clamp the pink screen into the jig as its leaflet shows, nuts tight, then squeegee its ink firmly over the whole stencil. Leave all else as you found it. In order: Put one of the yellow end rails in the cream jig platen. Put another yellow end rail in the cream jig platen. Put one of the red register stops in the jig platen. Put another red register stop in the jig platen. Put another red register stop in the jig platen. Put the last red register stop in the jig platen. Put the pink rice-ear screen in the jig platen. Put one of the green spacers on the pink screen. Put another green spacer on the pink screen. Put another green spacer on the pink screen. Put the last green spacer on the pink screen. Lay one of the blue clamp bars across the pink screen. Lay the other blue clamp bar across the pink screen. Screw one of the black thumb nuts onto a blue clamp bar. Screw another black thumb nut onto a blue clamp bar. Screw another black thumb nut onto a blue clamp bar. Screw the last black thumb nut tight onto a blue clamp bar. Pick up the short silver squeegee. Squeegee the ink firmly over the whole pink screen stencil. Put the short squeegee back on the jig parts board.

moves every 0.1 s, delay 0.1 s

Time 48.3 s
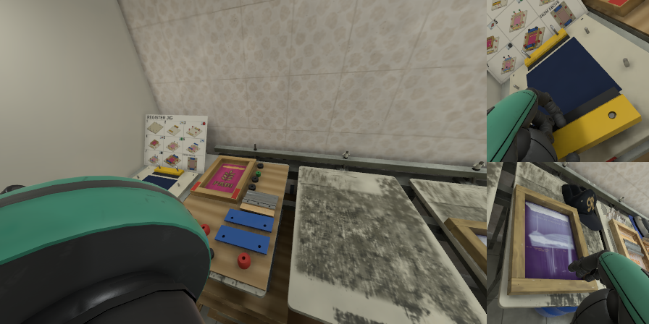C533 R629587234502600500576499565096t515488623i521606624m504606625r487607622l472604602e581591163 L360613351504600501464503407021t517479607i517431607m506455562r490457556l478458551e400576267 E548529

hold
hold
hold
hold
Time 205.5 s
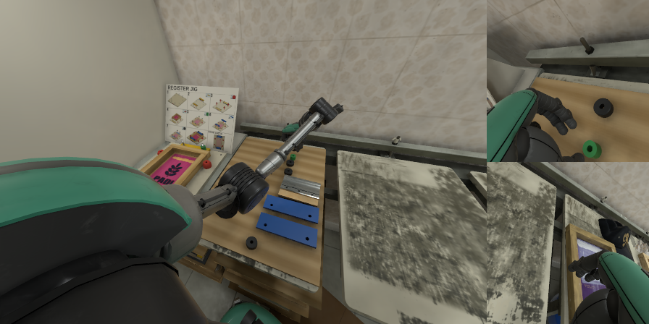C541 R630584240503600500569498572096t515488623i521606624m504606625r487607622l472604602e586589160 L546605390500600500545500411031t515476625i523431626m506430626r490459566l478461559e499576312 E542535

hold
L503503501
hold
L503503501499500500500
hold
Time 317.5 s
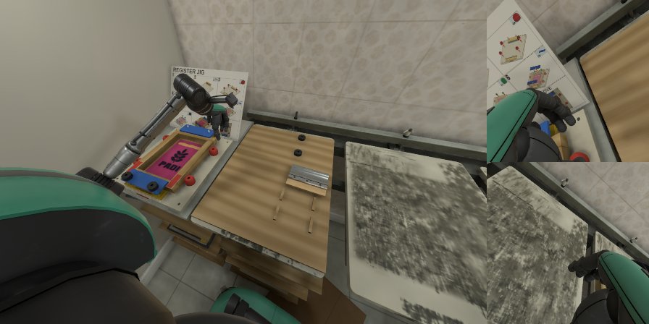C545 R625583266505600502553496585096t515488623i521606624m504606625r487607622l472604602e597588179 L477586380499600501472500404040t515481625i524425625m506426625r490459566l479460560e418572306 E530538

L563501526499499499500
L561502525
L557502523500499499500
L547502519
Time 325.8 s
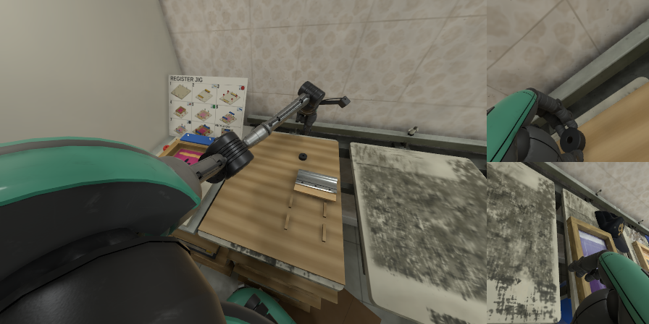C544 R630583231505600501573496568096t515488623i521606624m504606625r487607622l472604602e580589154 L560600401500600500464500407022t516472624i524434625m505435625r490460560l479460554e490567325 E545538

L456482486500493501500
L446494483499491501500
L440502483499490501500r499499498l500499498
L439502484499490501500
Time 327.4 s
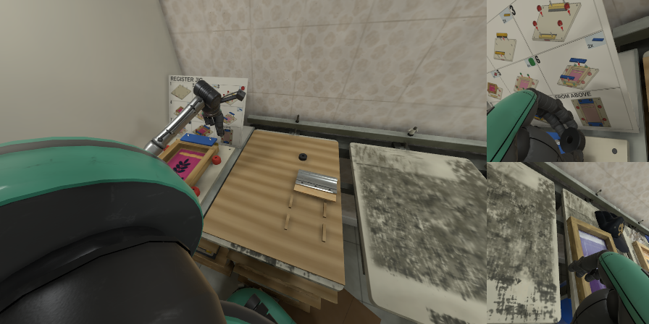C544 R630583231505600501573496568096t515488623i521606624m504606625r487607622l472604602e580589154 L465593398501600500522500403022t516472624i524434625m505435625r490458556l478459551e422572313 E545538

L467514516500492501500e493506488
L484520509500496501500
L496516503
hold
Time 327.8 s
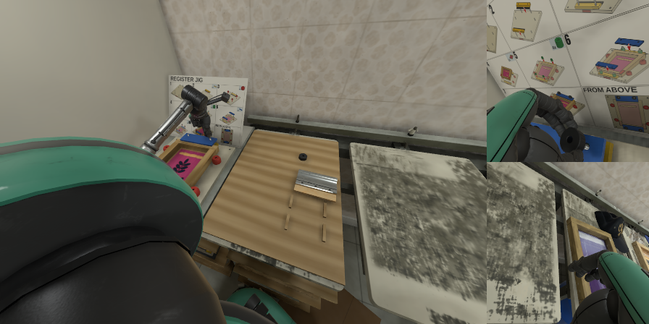C544 R630583231505600501573496568096t515488623i521606624m504606625r487607622l472604602e580589154 L453599404500600500532500405022t516472624i524434625m505435625r490458556l478459551e419572311 E545538

L503501501
hold
L504501501
L507500499
L510499498
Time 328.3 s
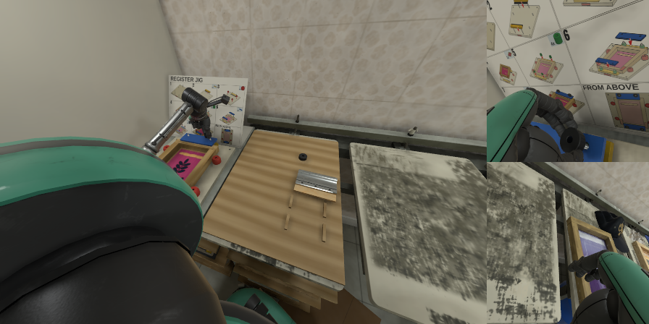C544 R630583231505600501573496568096t515488623i521606624m504606625r487607622l472604602e580589154 L452600404500600500532500405022t516472624i524434625m505435625r490458556l478459551e419573310 E545538

L509500498
hold
hold
hold
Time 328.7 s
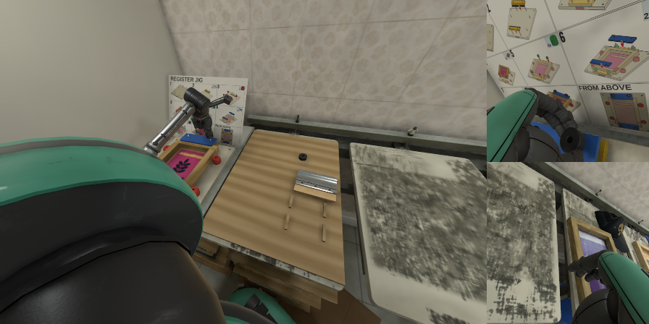C544 R630583231505600501573496568096t515488623i521606624m504606625r487607622l472604602e580589154 L454599403500600500532500405022t516472624i524434625m505435625r490458556l478459551e420573310 E545538

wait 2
L504499500
hold
Lt502465485i497520493r500499500
L504500501
hold
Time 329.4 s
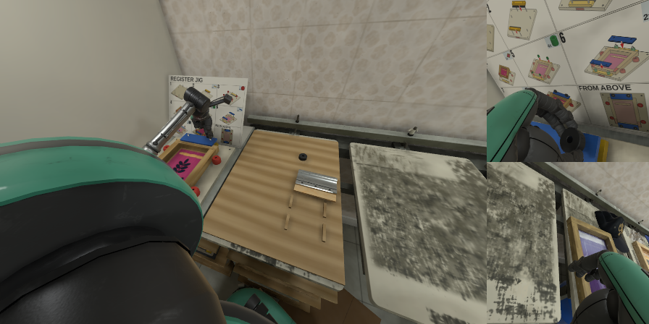C544 R630583231505600501573496568096t515488623i521606624m504606625r487607622l472604602e580589154 L454599403500600500532500405022t515472624i524434625m505435625r490458556l478459551e420573310 E545538

hold
L503503500
L503504500
L503505501
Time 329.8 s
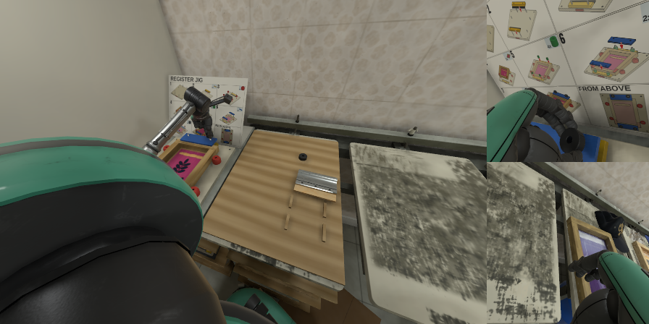C544 R630583231505600501573496568096t515488623i521606624m504606625r487607622l472604602e580589154 L455599403500600500532500405022t514472624i523434625m505435625r490457556l478459551e420573310 E545538

L503505501
L503505501
L503505500
L503505500
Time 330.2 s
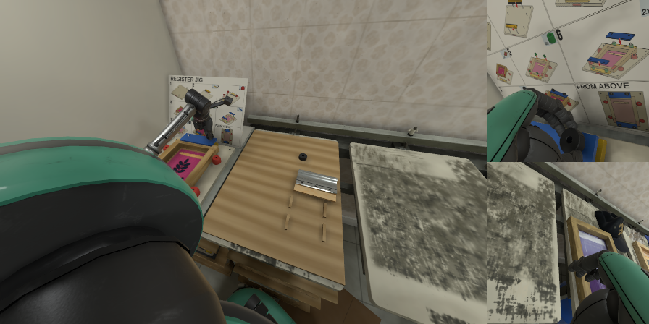C544 R630583231505600501573496568096t515488623i521606624m504606625r487607622l472604602e580589154 L455601403500600500532500405022t514472624i523434625m505435625r490457556l478459551e420573310 E545538

L503505500
L503506501
L504506501
R502503499500500500500 L502500500500500500500t505464485
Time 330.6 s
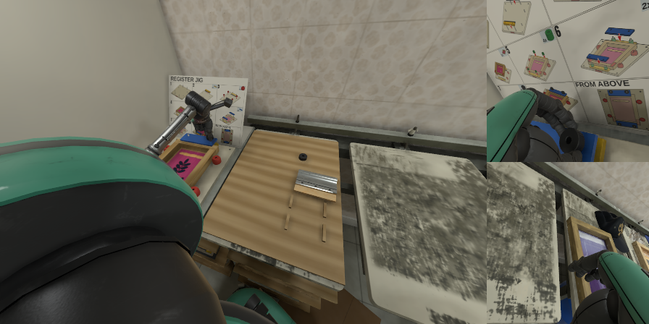C544 R630583231505600501573496568096t515488623i521606624m504606625r487607622l472604602e580589154 L454602403500600500532500405022t514472624i523435625m505434625r490457556l478459551e420574310 E545538

hold
L502501500
R503501500
hold
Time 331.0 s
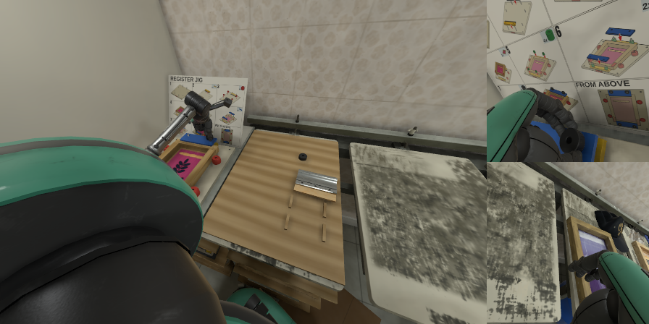C544 R630583230505600501573496568096t515488623i521606624m504606625r487607622l472604602e579589154 L454602403500600501532501405022t514472624i523434625m505434625r490457556l478459551e420574309 E545538

hold
L503501500499522500500
L503501500499545500500
L502501500500557500500
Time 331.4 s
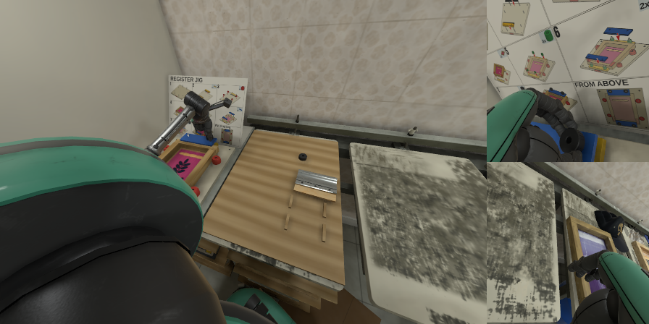C544 R630583230505600501573496568096t515488623i521606624m504606625r487607622l472604602e579589154 L454602403500600500523500403022t514472624i523434625m505434625r490457556l478459551e419574308 E545538

L502501500501554500500
L503499500501535499500
L503498500501515499500
L503498500500503500500t505464484
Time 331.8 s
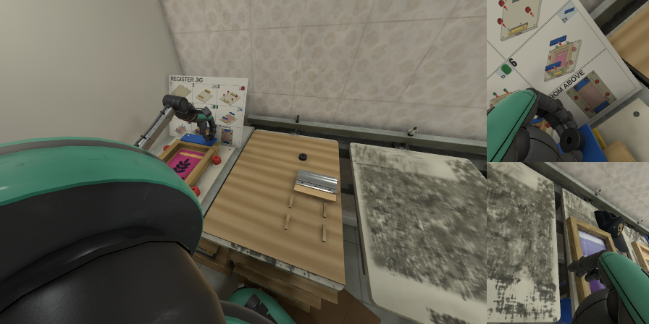C544 R630583230505600501573496568096t515488623i521606624m504606625r487607622l472604602e579589154 L454602403500600501456501410022t514472624i523434625m505435625r490457556l478459551e415573305 E545538

hold
hold
L497501507t502481494i499510497m501509497
L491502514t499500500i500500501m500501500
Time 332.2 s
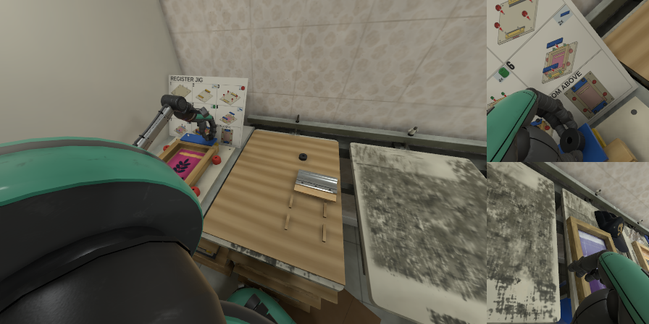C544 R630583230505600501573496568096t515488623i521606624m504606625r487607622l472604602e579589154 L454602403500600501454501411023t515472624i523434625m505435625r490457556l478459551e415573305 E545538

L484502514t499500500i500499500m500498500
L482503507t496498499i499497500m499494501
L494504491t499501500i500498500m500496501r500500501l500500501
L511502478t500501500i500499500r500501502l500500503
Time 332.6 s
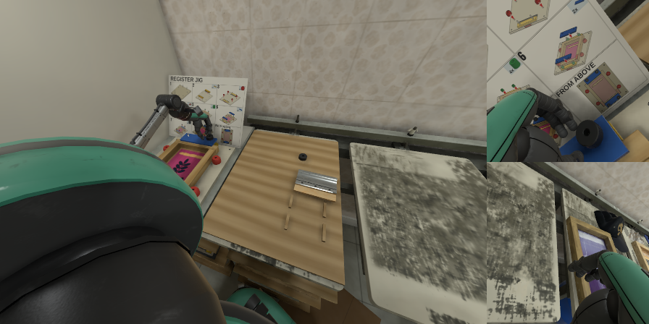C544 R630583230505600501573496568096t515488623i521606624m504606625r487607622l472604602e579589153 L448602406501600501454501411026t515474624i523433625m505433625r490457556l478459551e415571306 E545538

L530500475m501500500r500502506l500501503
L542501481l501503503e499504495
L537501494i500512498r500501504l501502503
L520501509i500504499m501509498r500500502
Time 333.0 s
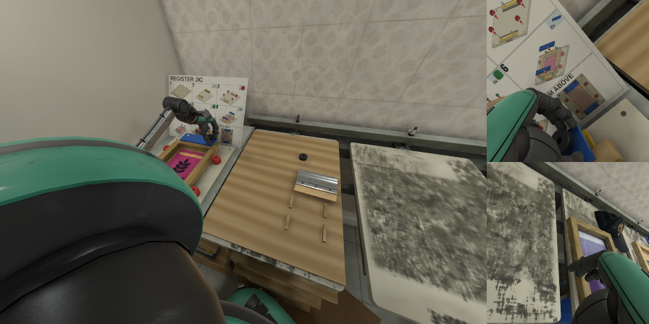C544 R630583230505600501573496568096t515488623i521606624m504606625r487607622l472604602e579589154 L458603399500600501454501411030t515474624i524431626m506429626r490459562l478461555e414574302 E545538

L495500522i500501500m500502499r500500502l500500502
L475502525i500499500r500500502
L466502516t500499500m500499500r500500502l500500502
L466501505t492495499i500499500
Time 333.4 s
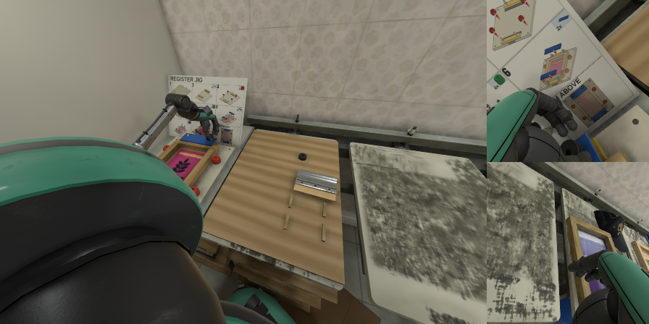C544 R630583230505600501573496568096t515488623i521606624m504606625r487607622l472604602e579589154 L455602406501600500454500411034t527482625i524433625m506433625r490460564l478461557e415571308 E545538

L484502490t491488499l501500502
L508502478t497496499
L530501476t499499500r500500501
L542501481t500501500
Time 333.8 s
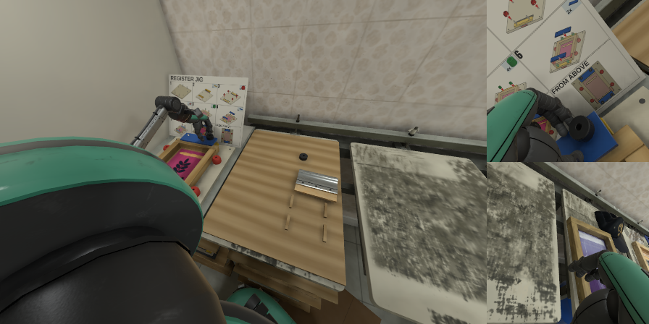C544 R630583230505600501573496568096t515488623i521606624m504606625r487607622l472604602e580589153 L450602402501600502455502411030t515473624i523424626m506433625r490459565l479461559e414573303 E545538

L537502494i500511499
L521502509m501509498
L495500522i500501500m500503500
L475501525i500499500m500501500
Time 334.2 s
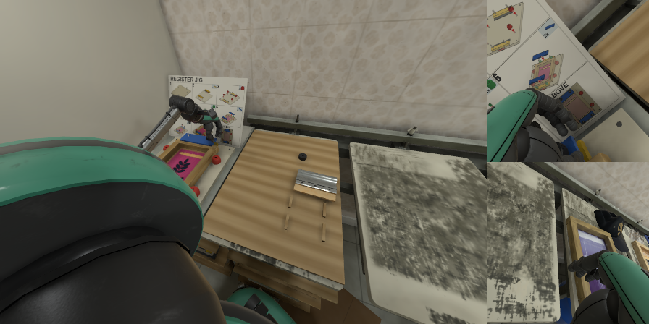C544 R630583230505600501573496568096t515488623i521606624m504606625r487607622l472604602e579589154 L461602402500600501454501411025t515474624i524434625m506433625r490459566l479461559e415573306 E545538

L466501516m500499500
L466501504t492496500
L483502490t487488499
L507502478
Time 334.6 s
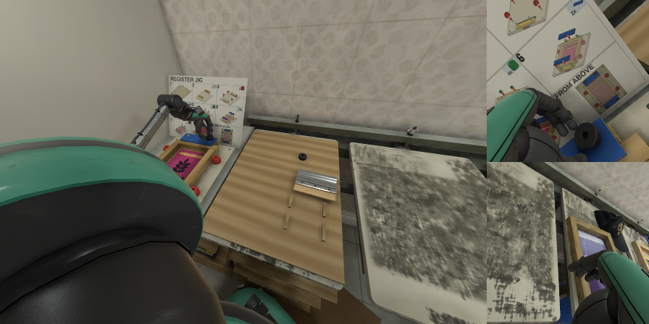C544 R630583230505600501573496568096t515488623i521606624m504606625r487607622l472604602e579589154 L448602407501600501454501411028t517476625i524433625m506433625r490459566l479461559e415572307 E545538

L530501476t499499499e496508486
L543501481t501501500
L538501494i500511498
L520501509i500504499m501509498
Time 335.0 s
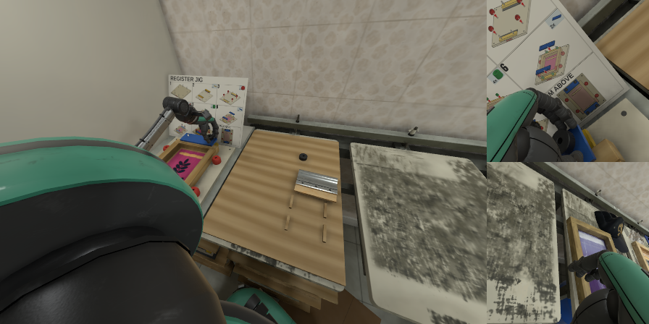C544 R630583230505600501573496568096t515488623i521606624m504606625r487607622l472604602e579589154 L458603399500600501454501411029t515474624i524431626m506428626r490459566l479461559e414574303 E545538

L495501522i500501500m500503500
L475502525m500501500
L466501516i500499500m500499500
L466501504t492496499m500499500
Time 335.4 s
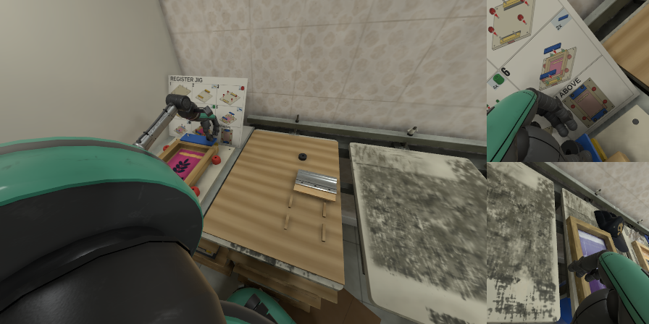C544 R630583230505600501573496568096t515488623i521606624m504606625r487607622l472604602e579589154 L455602406501600500454500411033t528482625i524433625m506433625r490459566l479461559e416571308 E545538

L484502490t488488498
L507502478t496495499
L530500476t498499500
L543501480t500500501
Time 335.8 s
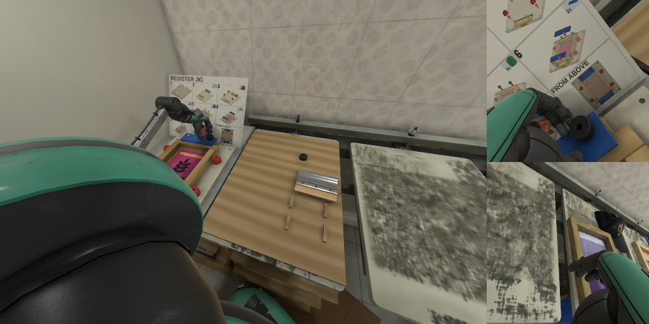C544 R630583230505600501573496568096t515488623i521606624m504606625r487607622l472604602e580589153 L450603402501600501455502411030t514473624i523424626m506433625r490459566l479461559e414573303 E545538

L538501494i500511499
L520501509t501500500m500509498
L494500522i500501501m500503500
L475502525i500499500m500501500
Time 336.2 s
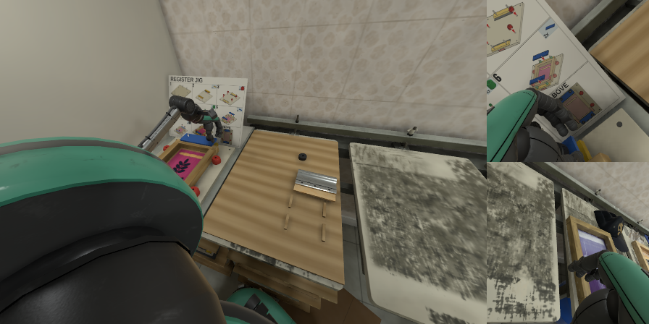C544 R630583230505600501573496568096t515488623i521606624m504606625r487607622l472604602e579589154 L460602402500600501454501411025t515473624i523434625m506433625r490459566l479461559e415573306 E545538

L466501516m500499500
L466501505t492497500
L484502490t487489499
L508503478t495495499
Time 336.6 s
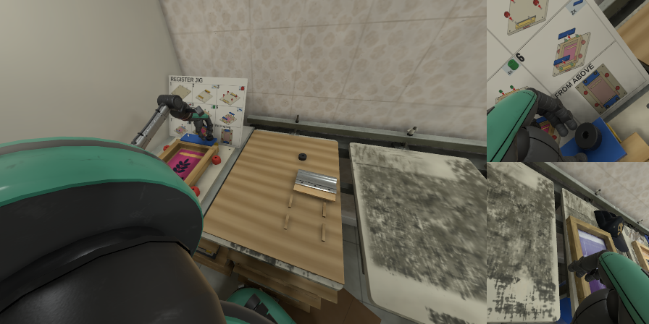C544 R630583230505600501573496568096t515488623i521606624m504606625r487607622l472604602e579589154 L448602407501600501454501411028t517476625i523433625m506433625r490459566l479461559e415572307 E545538

L530501476t498499499e496509486
L542501481
L537501494t501501500i500511498
L520501509i500504499m501509498
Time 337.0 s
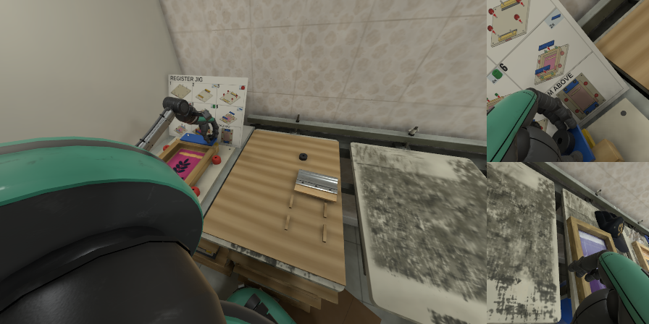C544 R630583230505600501573496568096t515488623i521606624m504606625r487607622l472604602e579589154 L458603399500600501454501411029t514474624i524431625m506429626r490459566l479461559e414574302 E545538

L495501522i500501500m500503499
L475502525i500499501m500501500
L466501516m500499500
L466501504t492496500
